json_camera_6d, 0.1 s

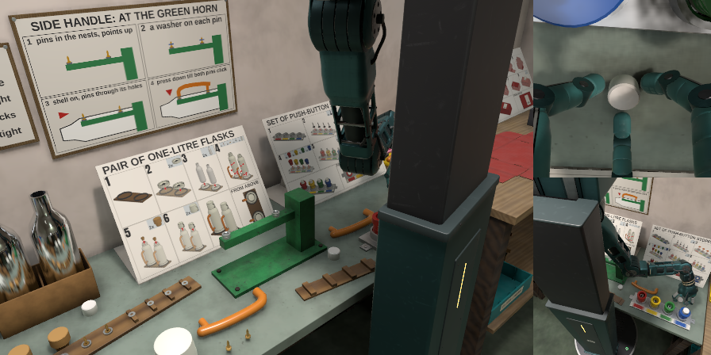R 421 49 1269, 6 90 44, -98 13 -13, 40, tips 0 -27 153, 25 14 153, -25 15 152. Base. Camera 1391, -5 -90 -44
{"arm": {"position": [0.421, 0.049, 1.269], "rotation": [0.174, 0.422, -0.890, -0.983, 0.125, -0.132], "gripper": 0.040, "thumb": [0.000, -0.027, 0.153], "index": [0.025, 0.014, 0.153], "middle": [-0.025, 0.015, 0.152]}, "base": [0.000, 0.000, 0.000]}

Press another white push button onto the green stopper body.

{"arm": {"position": [0.421, 0.049, 1.270], "rotation": [0.173, 0.423, -0.889, -0.983, 0.127, -0.131], "gripper": 0.031, "thumb": [0.000, -0.022, 0.153], "index": [0.020, 0.011, 0.153], "middle": [-0.021, 0.013, 0.152]}, "base": [0.000, 0.000, 0.000]}
